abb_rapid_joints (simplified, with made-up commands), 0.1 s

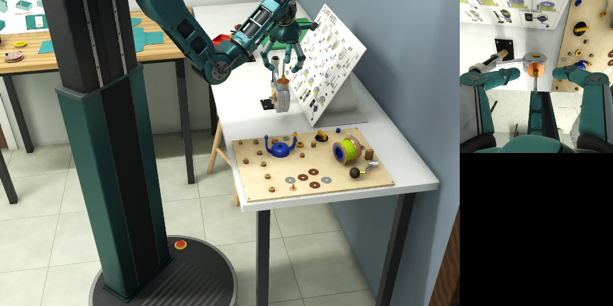R joints -68 25 102 24 -94 149, 216 443 203, 1 0 -100, 29 -96 0, 61, tips 0 -39 146, 34 19 146, -34 20 146. Torso joints 745. Base. Camera 909 -818 883, -48 66 -57, 82 57 -3
MoveAbsJ [-67.5,24.9,102.2,23.9,-93.8,149.2], v10, fine, tool0;
g_MoveTo 61.4;
Set_thumb [0.0,-38.9,146.2];
Set_index [33.6,19.4,146.0];
Set_middle [-34.0,19.6,146.2];
Set_torso [744.7];
Set_base [0.0,0.0,0.0];

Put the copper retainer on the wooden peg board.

MoveAbsJ [-67.4,22.9,99.4,24.7,-89.7,146.6], v200, fine, tool0;
Set_thumb [0.0,-39.2,147.0];
Set_index [33.1,19.0,145.9];
Set_middle [-34.0,20.1,146.1];
